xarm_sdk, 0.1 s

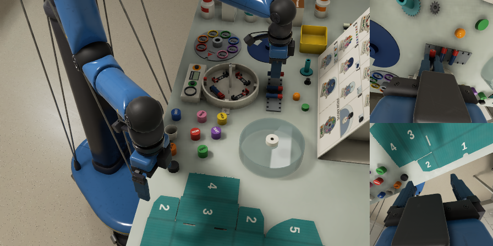R 412 -442 144, 0 0 -100, 0 -100 0, 94. L 518 117 51, 0 0 -100, 32 -95 0, 13. Base. Camera 830 -1006 1113, -33 58 -75, 89 45 -5
right.set_servo_cartesian([411.7, -441.7, 143.9, -180.0, 0.0, 0.0])
right.set_gripper_position(850)
left.set_servo_cartesian([518.2, 116.6, 51.2, -179.9, 0.1, 18.6])
left.set_gripper_position(117)
base.move(0.0, 0.0, 0.0)

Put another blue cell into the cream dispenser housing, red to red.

right.set_servo_cartesian([411.5, -441.8, 144.0, -180.0, 0.0, 0.0])
left.set_servo_cartesian([516.3, 113.7, 94.4, -179.3, 0.7, 24.6])
left.set_gripper_position(81)
base.move(-0.1, 0.0, 0.0)
